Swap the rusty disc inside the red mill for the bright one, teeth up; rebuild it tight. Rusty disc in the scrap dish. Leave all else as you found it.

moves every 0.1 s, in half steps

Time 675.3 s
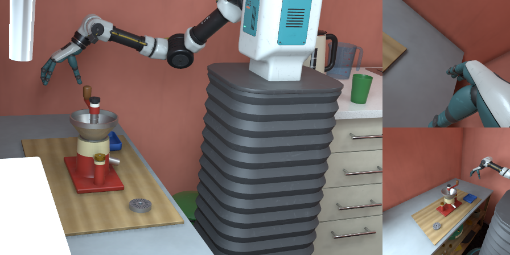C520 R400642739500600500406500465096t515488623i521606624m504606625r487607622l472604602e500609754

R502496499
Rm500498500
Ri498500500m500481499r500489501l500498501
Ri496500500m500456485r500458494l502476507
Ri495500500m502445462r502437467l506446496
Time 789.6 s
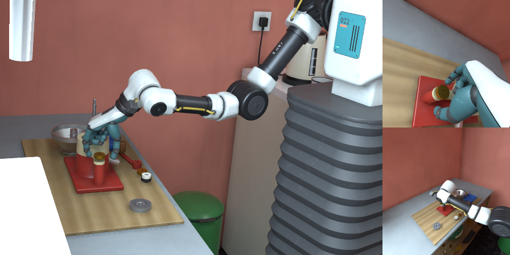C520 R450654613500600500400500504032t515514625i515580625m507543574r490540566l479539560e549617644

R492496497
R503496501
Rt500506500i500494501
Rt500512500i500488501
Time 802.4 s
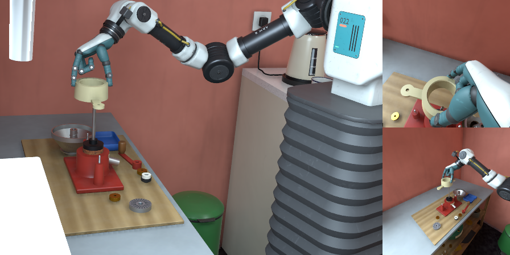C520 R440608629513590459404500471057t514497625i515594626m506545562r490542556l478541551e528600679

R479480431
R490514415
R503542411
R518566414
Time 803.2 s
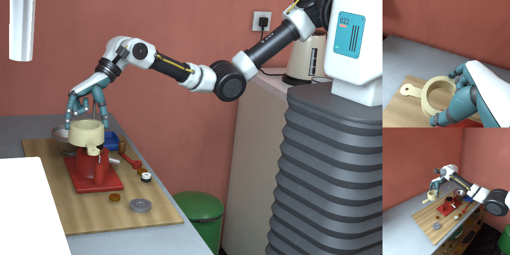C520 R443631598513590459404500471057t515497625i515594626m506545562r490543556l478541551e534606652

R530584433
R529582431
R529582431
R530582433
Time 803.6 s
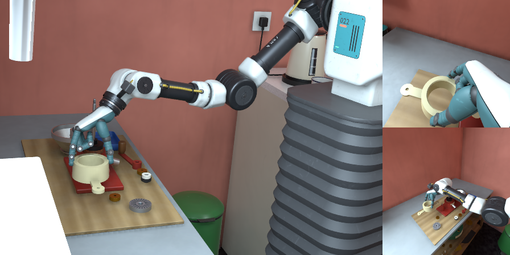C520 R449649584513590459404500471057t515497625i515594626m506545562r490543556l478541551e540610642

R529580435
R526576443
R522566454
R514548472
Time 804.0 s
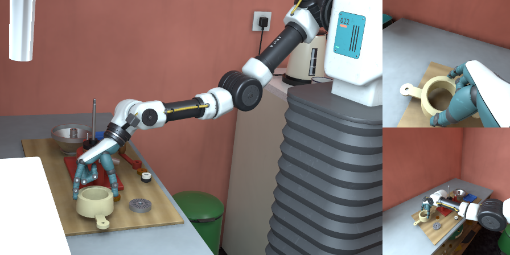C520 R453666573513590459404500470057t515497625i515594626m506545562r490543556l478541551e543608634

R507528486
R503512497
R502502499
hold
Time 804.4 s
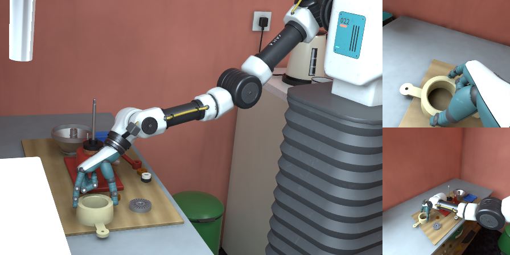C520 R453669572512590459404500471057t515497625i515594626m506545562r490543556l478541551e542606632

hold
R504502500t501522501i500478501
Rt500507501i500493501
Rt500499500i500501500
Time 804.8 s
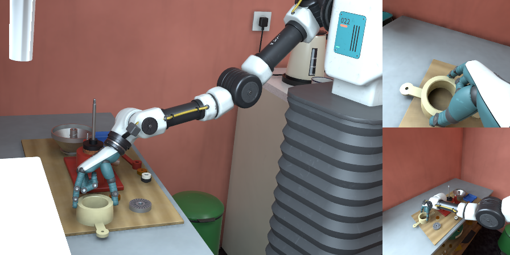C520 R453669572512590459404500471058t516497625i515595626m506545562r490543556l478541551e541605632

Rt499497500i500503500
Rt499496500i500504500
Rt500493498i500507498m500499505r500498504l500500503
Ri500508497m500499506l500499503
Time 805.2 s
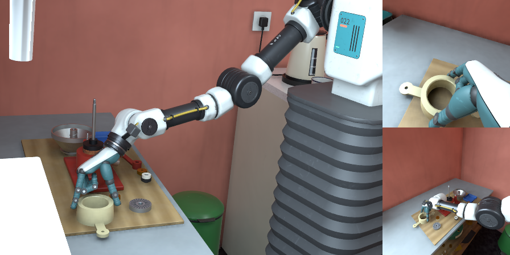C520 R454670572513590459404500471067t515490624i515600626m506545565r490542558l478541552e541605632

Ri500509497m500500506r500498507l501498506
Ri500506498m500500506l500499503
Ri500503499m500499505r500500504l500500503
Rm500499504r500500502l500500502
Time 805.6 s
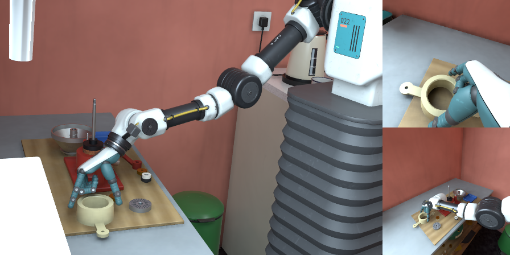C520 R454670572513590459404500471072t515488623i515606623m506544572r490541564l478540557e542605632

Rr500500502
Rm500500501r500500502
Rm500500501l500500501
hold
hold
hold
Rl501499501
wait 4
R503492501
R503480501
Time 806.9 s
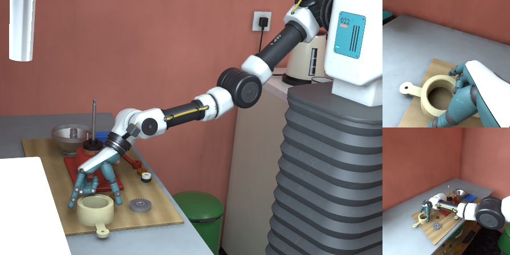C520 R454669572513590459404500471072t515488623i515606624m506544574r490541566l479539560e542605632

R503464503t500511502i500494502
R498446516t500516502i500488502
R490432533t500511501i500489501
R482418554500498500500i500490500
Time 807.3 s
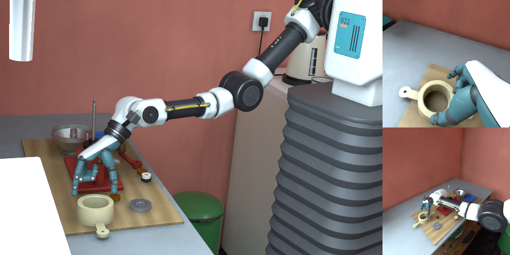C520 R452660575512590459404500471053t516501625i515595626m506544574r490541566l479539560e543609635

R478412566t500503500i500497500
R474408576t500505500i500498500
R475408578497498499500t500514500i500489501m500500498r500500498l500501498
R474408576497496499500t500506500i500494500m500500499r500499500l500500499
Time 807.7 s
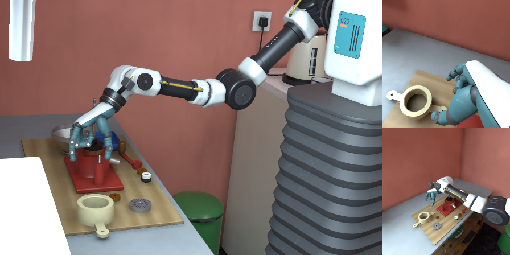C520 R447643590513590459405500470044t516507625i515589626m506544574r490541566l479539559e539610646

R476410576t500497500i500501500m500500501l500500501
R474408576i500506499m500500501r500500501l500500501
R475410578499498498500t499494500m500500501
R475410578
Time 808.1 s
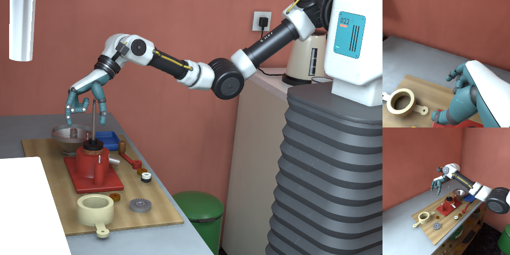C520 R441626605514590458405500468047t515505625i515589625m506544574r490540566l479539560e531605657

R476412580498498501500
R483424581498498501500
R492440584
R506474574499498498500
